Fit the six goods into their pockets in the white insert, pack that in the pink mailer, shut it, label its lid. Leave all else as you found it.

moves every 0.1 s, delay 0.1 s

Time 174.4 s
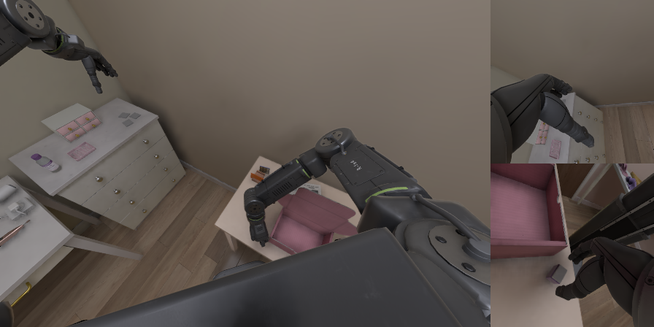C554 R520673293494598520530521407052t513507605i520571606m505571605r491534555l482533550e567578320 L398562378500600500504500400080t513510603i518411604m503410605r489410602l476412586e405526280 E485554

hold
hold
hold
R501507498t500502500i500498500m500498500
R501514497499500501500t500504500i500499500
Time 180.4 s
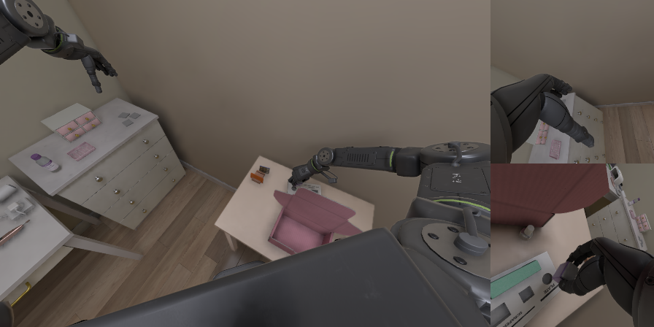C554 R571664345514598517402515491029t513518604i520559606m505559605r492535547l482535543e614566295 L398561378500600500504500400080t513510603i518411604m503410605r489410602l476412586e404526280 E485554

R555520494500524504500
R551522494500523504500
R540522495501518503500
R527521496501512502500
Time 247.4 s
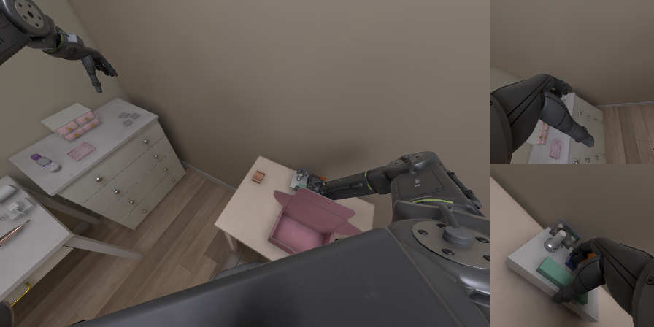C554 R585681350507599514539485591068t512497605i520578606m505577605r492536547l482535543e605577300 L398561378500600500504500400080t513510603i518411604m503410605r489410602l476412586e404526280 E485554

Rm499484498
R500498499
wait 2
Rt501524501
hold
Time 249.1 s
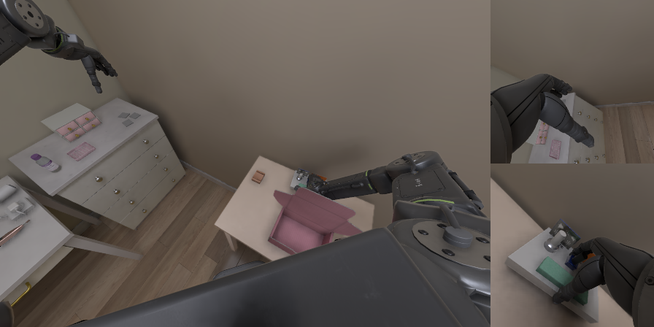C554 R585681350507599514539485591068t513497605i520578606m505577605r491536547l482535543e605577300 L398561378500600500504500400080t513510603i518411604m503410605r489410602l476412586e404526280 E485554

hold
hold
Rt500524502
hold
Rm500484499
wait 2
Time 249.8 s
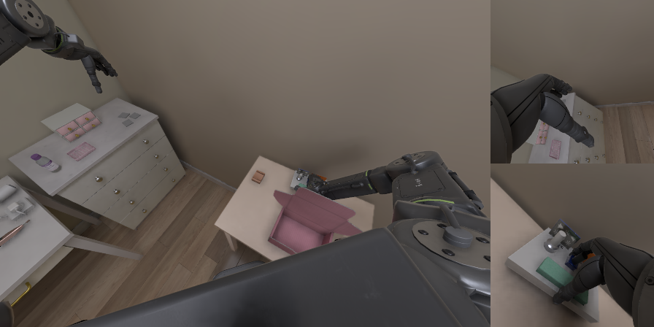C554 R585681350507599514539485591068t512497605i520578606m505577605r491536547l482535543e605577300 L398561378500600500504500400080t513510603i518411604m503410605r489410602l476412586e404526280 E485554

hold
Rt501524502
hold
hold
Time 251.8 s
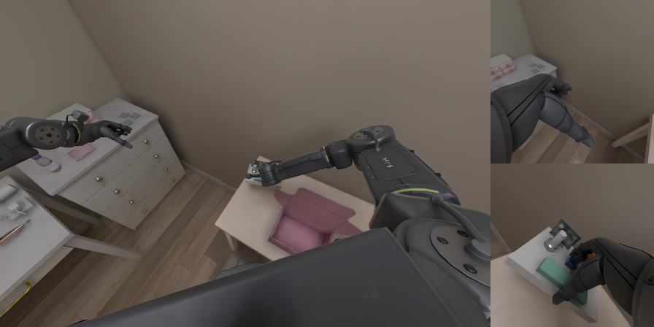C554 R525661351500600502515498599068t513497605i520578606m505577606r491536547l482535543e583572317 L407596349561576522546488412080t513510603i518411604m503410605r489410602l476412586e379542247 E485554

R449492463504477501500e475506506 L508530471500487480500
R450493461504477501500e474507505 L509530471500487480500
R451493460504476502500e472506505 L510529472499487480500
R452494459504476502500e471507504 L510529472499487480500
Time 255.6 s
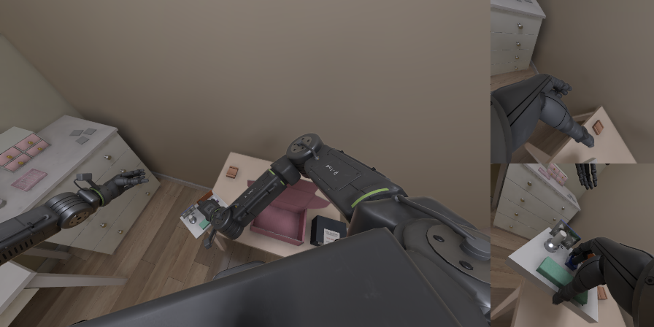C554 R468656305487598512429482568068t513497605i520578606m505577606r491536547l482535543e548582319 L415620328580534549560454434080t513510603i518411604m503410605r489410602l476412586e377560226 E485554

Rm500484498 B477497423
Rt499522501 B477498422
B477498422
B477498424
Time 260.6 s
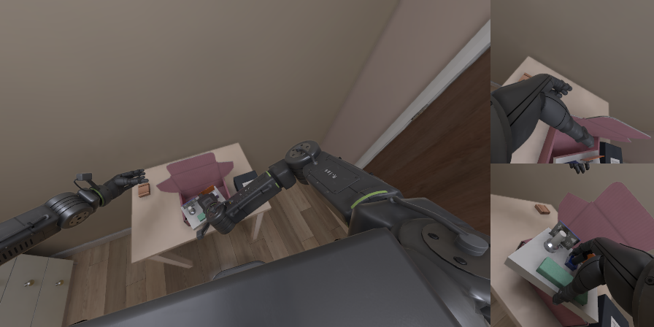C554 R465658315490598514443483580068t512496605i520578606m505577606r491536547l482535543e546587316 L415620328580534549560454434080t513510603i518411604m503410605r489410602l476412586e377560227 E485554

R489508533501518500500
R490511532501517500500e479507491
R493520525500513500500e479509489
R495528518499508500500e482512487
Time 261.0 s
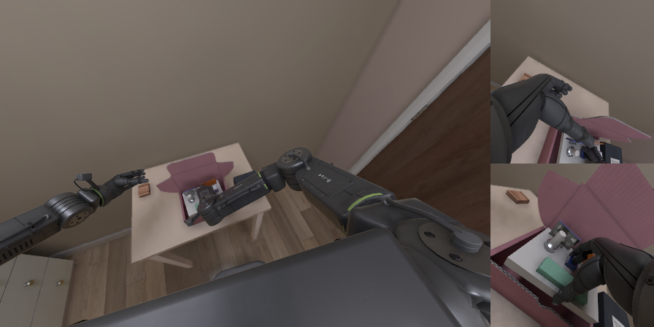C554 R461662325493598516458483589068t512496605i520578606m505577606r491536547l482535543e542589314 L415620328580534549560454434080t513510603i518411604m503410605r489410602l476412586e377560227 E485554

R497535509e485515484
R499538504499501500500e486517483
R501537500e487517482
R501534499500500500500
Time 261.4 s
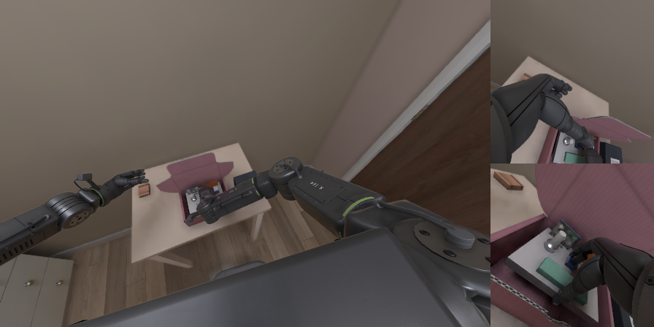C554 R460674329495599515462484591068t512496605i520578606m505577606r491536547l482535543e537593309 L415620328580534549560454434080t513510603i518411604m503410605r489410602l476412586e378560227 E485554

R502527499
R502521498
hold
R501505499
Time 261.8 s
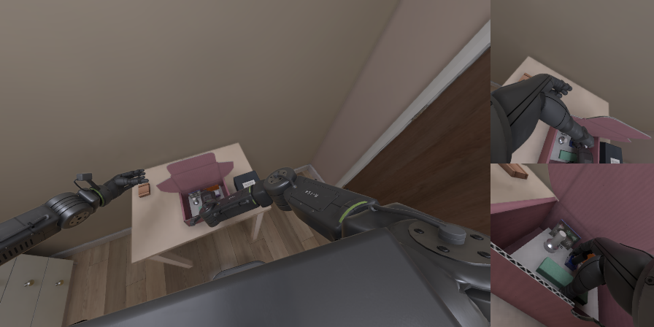C554 R460684329495599515462484591068t512496605i520578606m505577606r491536547l482535543e533599303 L415620328580534549560454434080t513510603i518411604m503410605r489410602l476412586e378560227 E485554

hold
Rm500485499
hold
hold
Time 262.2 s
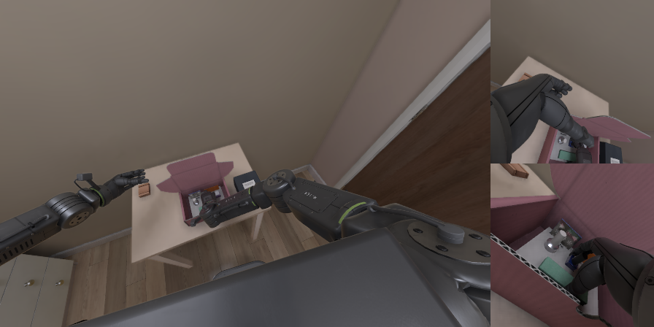C554 R460684329495599515462484591068t512496605i520578606m505577606r491536547l482535543e533599303 L415620328580534549560454434080t513510603i518411604m503410605r489410602l476412586e377560227 E485554

hold
hold
R503500500
hold
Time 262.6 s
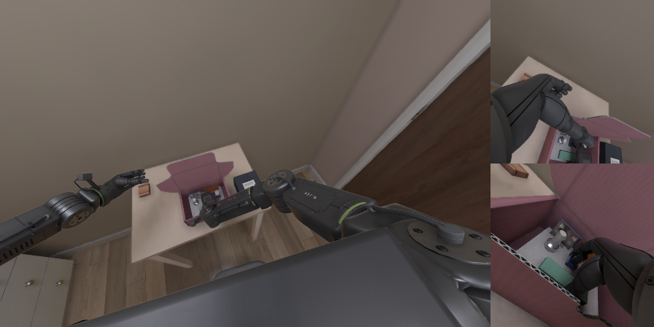C554 R460684329495599515462484591068t512496605i520578606m505577606r491536547l482535543e533599303 L415620328580534549560454434080t513510603i518411604m503410605r489410602l476412586e377560227 E485554

hold
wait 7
Rt499521502i500494501 L502497499
Rt500510502i500497500m500493500 L502488499
Rt500499500i500499500m500500501 L502476499
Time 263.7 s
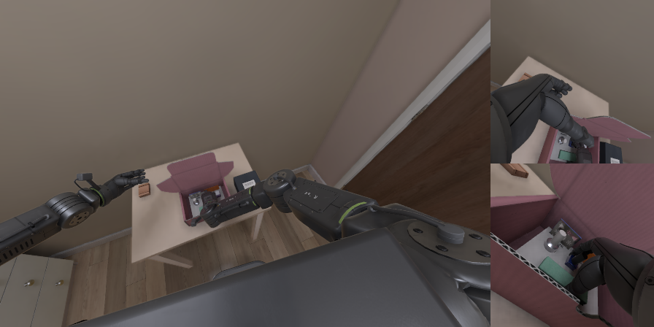C554 R461684329495599515462484591069t513496605i520578606m505577606r491536547l482535543e533599303 L415620328580534549560454434080t513510603i518411604m503410605r489410602l476412586e378560227 E485554

Ri500501500m500501500 L502462499
Rt500499500i500502501m500502500 L503453499
Rt500499500i500502501m500502500 L503455499
R501497499i500501500m500502500 L503463498
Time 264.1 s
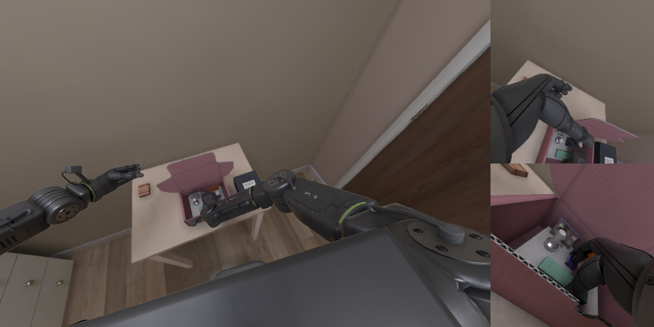C554 R461684329495599515462484591074t513494605i521580607m506579606r491536547l482535543e533599303 L414610328580535549560454435080t513510603i518411604m503410605r489410602l476412586e377555224 E485554

R501487499t499499500 L503477499
R501476499 L503488499
R501465499e510483520
R502458500500500501500i500505499m500504500r500499502l500499502e512479522
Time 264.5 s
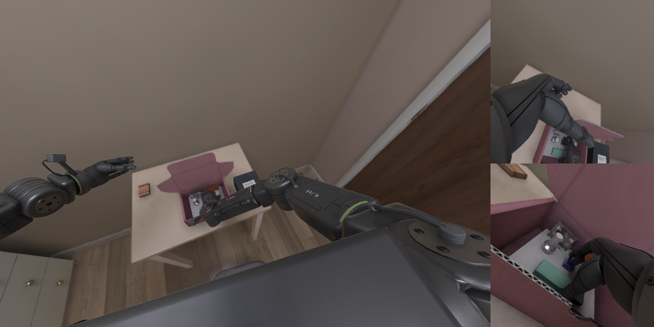C554 R461681329495599515462484591075t513492604i521579607m506581606r491536547l482535543e535598305 L415601328580535549560454434080t513510603i518411604m503410605r489410602l476412586e376552222 E485554

R507453502497502504500t500501500i500507498m500506499r500499503l500498504e521477525
R514451504493504508500t500501500r501497504l500499503e532477525
R520453506490505513500t500499500i499504499r500499505e543479523
R525457507488506516500t500499500i500504499l501500501e549481518
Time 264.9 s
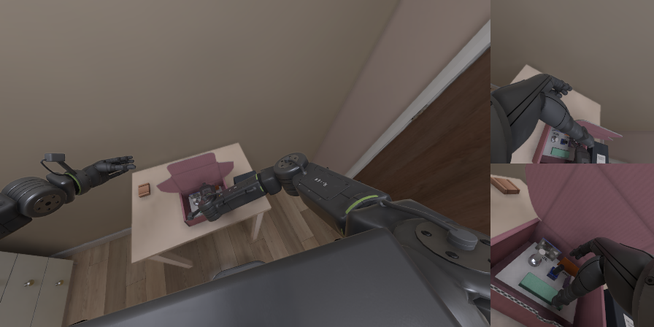C554 R462666330491599512464485592078t512493604i520582606m506586606r491534550l481533546e541591313 L415600328580534549560454434080t513510603i518411604m503410605r489410602l476412586e377552222 E485554

R528462508487507518500i500504499r500501503l501500501e552484513
R528465509486507518500r500500502l500500501
R528466509486508518500l500500501
R527464511486508519500r500500501l500500501
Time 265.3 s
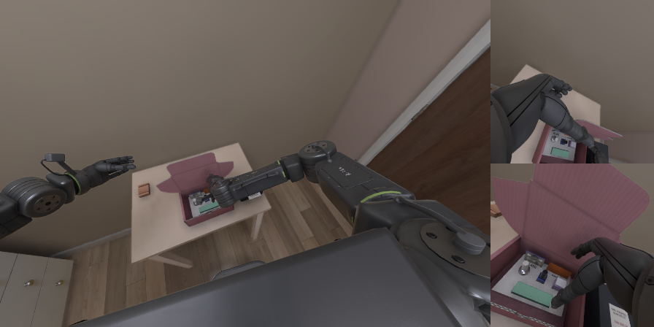C554 R470653332473596500474493596081t512492604i520586605m506587605r492534554l482533547e558585318 L415600328580534549560454434080t513510603i518411604m503410605r489410602l476412586e376552221 E485554

R527463512487508519500l500500501
R527461514487508519500l500500501e548480497
R527460516487507519500l500500501
R526458518487508519500
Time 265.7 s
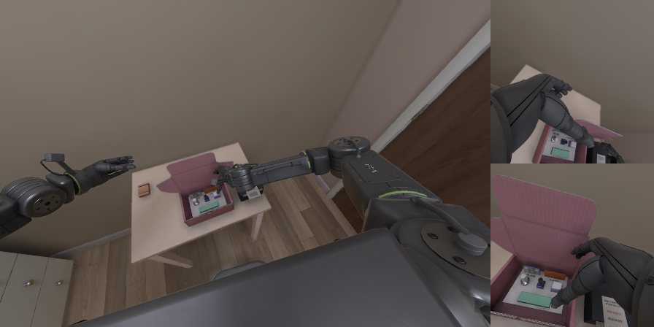C554 R479639336450586488484505599081t512492604i520586605m506587605r492534555l482533549e579578317 L415600328580534549560454434080t513510603i518411604m503410605r489410602l476412586e376552221 E485554

R524457520487508519500l501500501
R522458521487508519500
R520459522487508518500e528478493
R517459523487509518500e522478495
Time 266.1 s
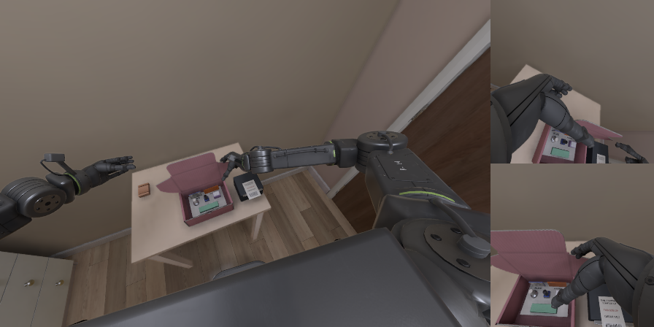C554 R485626342434573482490516598081t512492604i520586605m506587605r492534555l482533549e589573315 L415600328580534549560454434080t513510603i518411604m503410605r489410602l476412586e376552221 E485554

R513460524486509517500
R510462526485509517500
R508464527485508516500
R507466527485508516500
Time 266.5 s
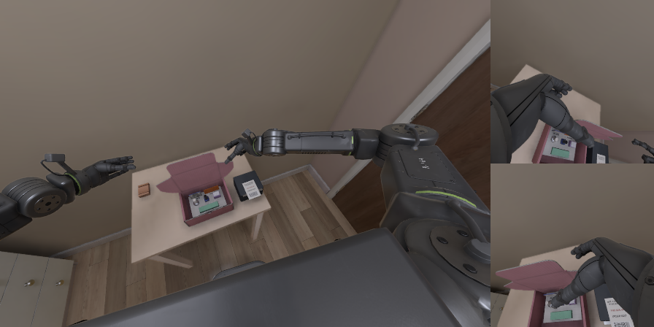C554 R489613350419555479496530595081t512492604i520586605m506587605r492534555l482533550e595566313 L415600328580534549560454434080t513510603i518411604m503410605r489410602l476412586e376552221 E485554

R505470522487507514500
R504476517490506511500
R503484511494504507500
R502492505
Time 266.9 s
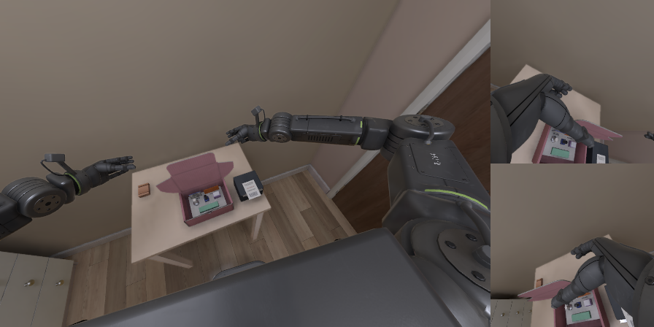C554 R490602358410537479497544590081t512492604i520586605m506587605r492534555l482533550e597561314 L415600328580534549560454434080t513510603i518411604m503410605r489410602l476412586e376552221 E485554

hold
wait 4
R500500498
R500500497
hold
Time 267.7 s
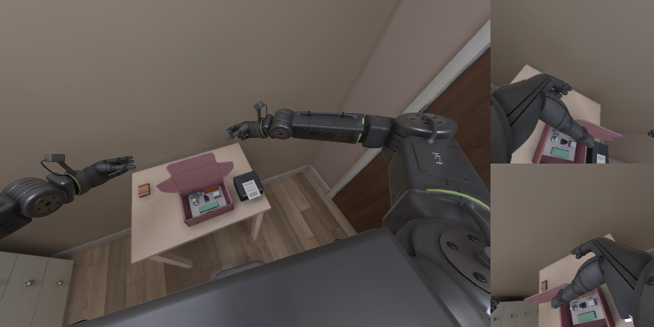C554 R490600359408534480498546589081t512492604i520586605m506587605r492534555l482533550e597560314 L415600328580534549560454434080t513510603i518411604m503410605r489410602l476412586e376552221 E485554

hold
hold
L501500499
R501504499e499501502 L501504499e500504502
R501511499e499509502 L501511499e500512502
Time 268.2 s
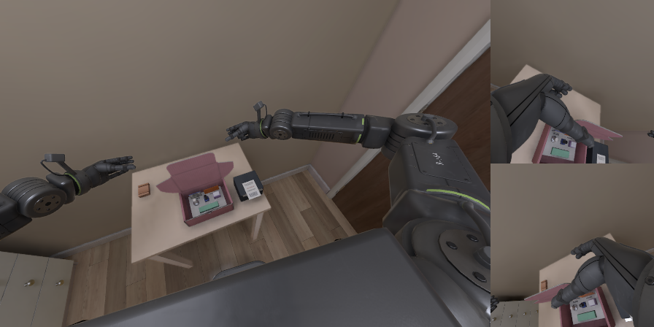C554 R490600359408534480497546589081t512492604i520586605m506587605r492534555l482533550e597560314 L415600328580534549560454434080t513510603i518411604m503410605r489410602l476412586e376552221 E485554

R501521499e499520501 L501520499e500521502
R501529499e499528500 L501528499e500527503
R501533499e498531500 L501533499e500529503
R501530499e498529501 L501531499e500528503
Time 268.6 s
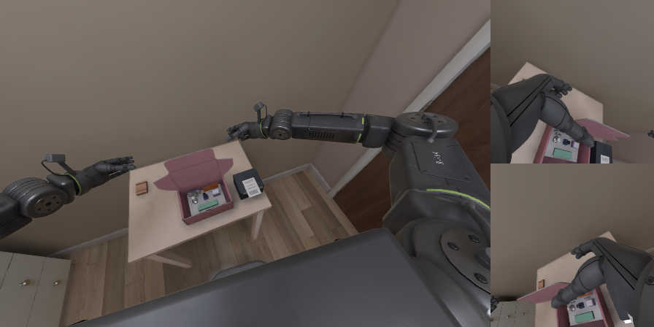C554 R490601359408534480498546589081t512492604i520586605m506587605r492534555l482533550e597559314 L415601328580535549560454434080t513510603i518411604m503410605r489410602l476412586e376550222 E485554

R501528498e499528501 L501529499e500529502
R501527498e499528501 L501527499e500529502
R501526498e499528501 L501526499e500529501
R500521499e499525501 L501520499e500527500
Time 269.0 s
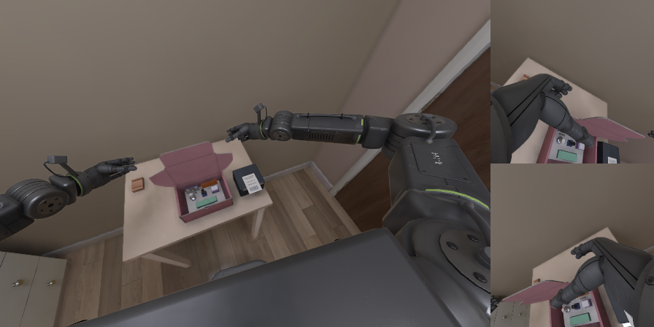C554 R490602359408534480498546589081t512492604i520586605m506587605r492534555l482533550e597559314 L415602328580534549560454434080t513510603i518411604m503410605r489410602l476412586e376550222 E485554

R500513499 L501512499
L501505499
R501501499
hold
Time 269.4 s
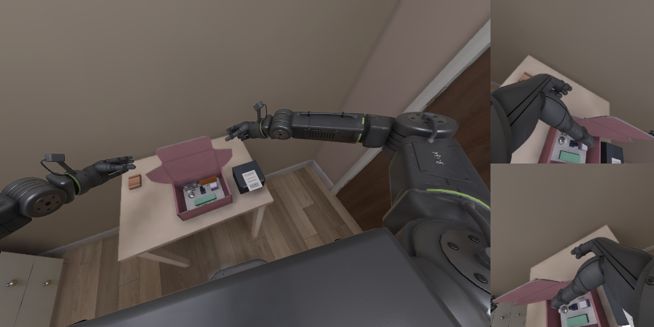C554 R490600359408534480497546589081t512492604i520586605m506587605r492534555l482533550e597560314 L415600328580534549560454434080t513510603i518411604m503410605r489410602l476412586e376552221 E485554

hold
hold
R501512498500503498500 L502507494501497504500
R501524497501505497500 L502515490503494508500
R502539497503505499500 L502529491508496509500
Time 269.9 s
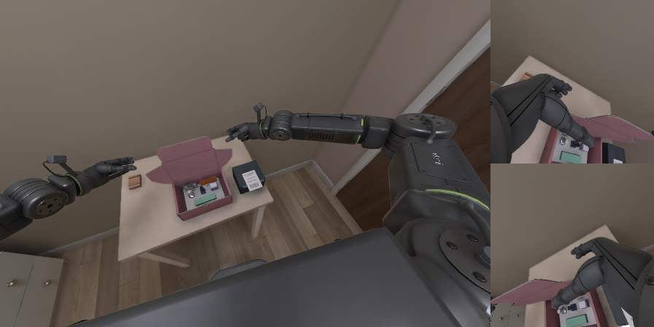C554 R490602359408535481499546589081t512492604i520586605m506587605r492534555l482533550e597560314 L415602327578536550562456435080t513510603i518411604m503410605r489410602l476412586e376552221 E485554

R503547498504502501500 L502541495510501507500
R504544499501498502500 L503547502506506501500
R504535500498496501500 L504543507499507495500
R504520501 L503529508494504492500
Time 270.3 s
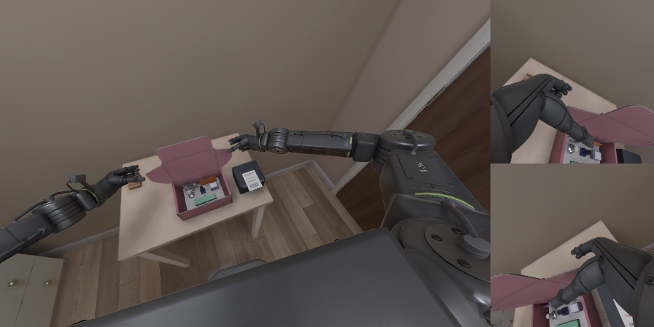C554 R491618359408535482499545589081t512492604i520586605m506587605r492534555l482533550e595570312 L415617327578536552562464431080t513510603i518411604m503410605r489410602l476412586e377560224 E485554

R503509500498498500500 L503514506492500493500
L502505502493498496500
hold
hold
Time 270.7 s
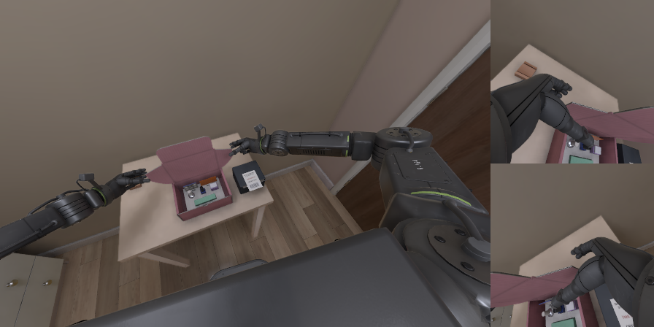C554 R492620359408534480498546589081t512492604i520586605m506587605r492534555l482533550e594569313 L416620328580534549560455434080t513510603i518411604m503410605r489410602l476412586e377559228 E485554

hold
hold
hold
hold
hold
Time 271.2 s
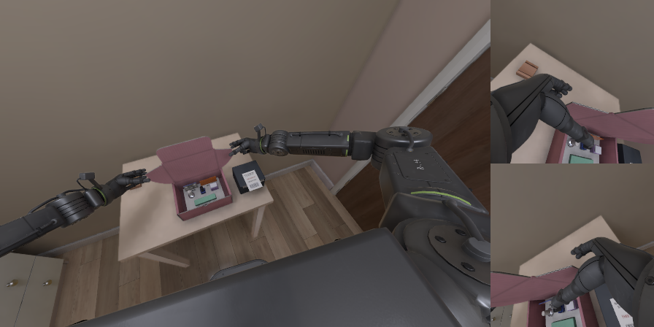C554 R492620359408535480498546589081t512492604i520586605m506587605r492534555l482533550e594569313 L416621328580535549560454435080t513510603i518411604m503410605r489410602l476412586e377558229 E485554

Lt515493502i501494498m500497500
R501500499 Lt540468497i502483491m500486497r499494498l499499499
Lt549442483i503476485m500473490r498483492l497497498
Lt531426466i504475480m500473488r497478488l494491493
Lt499433463m500477485r497478485l491484486
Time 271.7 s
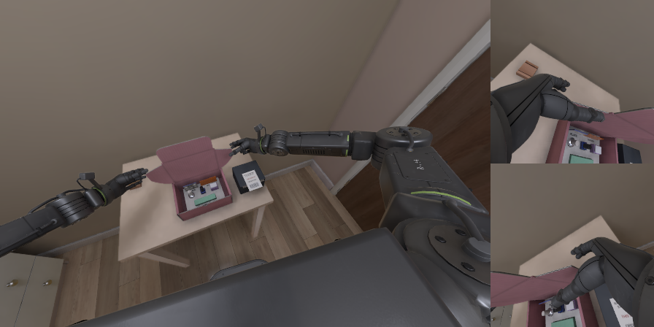C554 R492620359408535480498546589081t512492604i520586605m506587605r492534555l482533550e594569313 L416620328580535549560454435067t561470596i520392594m503390600r488398597l475412586e377558229 E485554

Lt484458475r498487490l493488489
Lt484481490m500493493r499492492
Lt490493498r499496495
Lt494497499l499498498
